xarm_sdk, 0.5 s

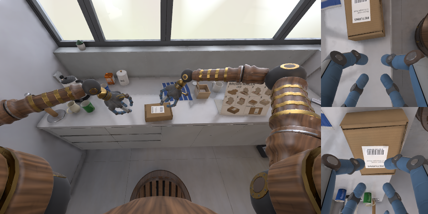R 686 -36 171, 0 47 -88, -74 60 32, 60, tips 0 -40 179, 40 0 179, 0 39 179, -40 0 179. L 588 240 213, 23 -38 -90, -75 -66 9, 44, tips 0 32 179, 32 0 179, 0 -32 179, -32 0 179. Base. Head 0 52. Camera 113 2 829, 62 0 -79, 0 -100 0
right.set_servo_cartesian([685.6, -35.7, 170.9, 159.9, 20.3, -136.3])
right.set_gripper_position(260)
right.move_thumb(0.0, -40.0, 178.9)
right.move_index(40.0, 0.1, 179.3)
right.move_middle(0.0, 39.5, 178.7)
right.move_ring(-39.9, -0.3, 178.7)
left.set_servo_cartesian([588.4, 240.5, 213.2, 174.5, -25.7, -46.3])
left.set_gripper_position(191)
left.move_thumb(0.0, 31.8, 178.7)
left.move_index(31.8, 0.2, 179.2)
left.move_middle(-0.2, -31.8, 179.0)
left.move_ring(-32.0, 0.1, 178.6)
base.move(0.0, 0.0, 0.0)
head.move(0.0, 51.6)

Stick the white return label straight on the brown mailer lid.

right.set_servo_cartesian([690.4, -148.7, 188.8, 161.7, 17.6, -140.0])
right.set_gripper_position(298)
right.move_thumb(0.0, -43.5, 178.8)
right.move_index(44.4, 0.1, 179.3)
right.move_middle(0.0, 43.6, 178.7)
right.move_ring(-43.2, -0.3, 178.7)
left.set_servo_cartesian([588.3, 240.4, 212.7, 174.6, -25.7, -46.3])
left.set_gripper_position(189)
left.move_thumb(0.0, 31.9, 178.7)
left.move_index(31.6, 0.2, 179.2)
left.move_middle(-0.2, -31.6, 179.0)
left.move_ring(-32.1, 0.1, 178.5)
